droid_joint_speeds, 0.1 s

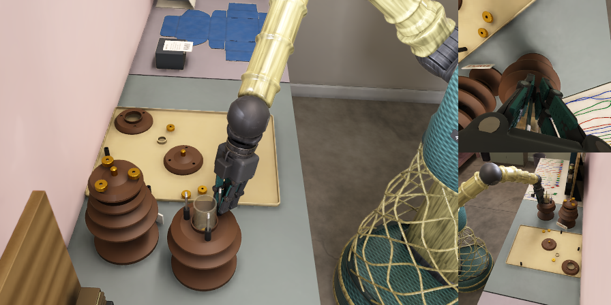R joints 132 20 33 94 -53 -46 -148, 847 -129 996, 21 5 -98, -21 98 0, 13. Torso joints 602. Base. Camera 1189 420 1765, -39 -62 -69, -87 49 5

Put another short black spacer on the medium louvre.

[0.01, 0.01, -0.01, 0.00, -0.01, 0.02, 0.01, 0.79, -0.001, 0.000, 0.000, 0.00]
